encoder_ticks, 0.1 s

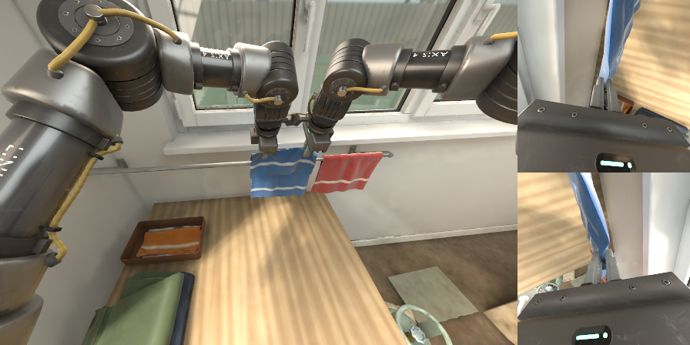R joints 122 16 -112 89 -67 10 65, 647 -131 429, 40 6 -91, 90 13 41, 9. L joints 123 -5 -113 77 -72 14 90, 624 11 429, 40 6 -91, -90 -13 -41, 2. Torso joints 797. Base. Head 3 39. Camera 139 4 744, 77 4 -63, 5 -100 0
3438,2234,769,3057,1287,2156,2789,9,3451,1995,763,2929,1229,2204,3070,2,797,0,0,2048,2081,2492

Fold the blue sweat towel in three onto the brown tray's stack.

3479,2263,789,3136,1275,2139,2836,6,3517,1991,748,3000,1252,2217,3136,4,798,0,0,2048,2081,2492
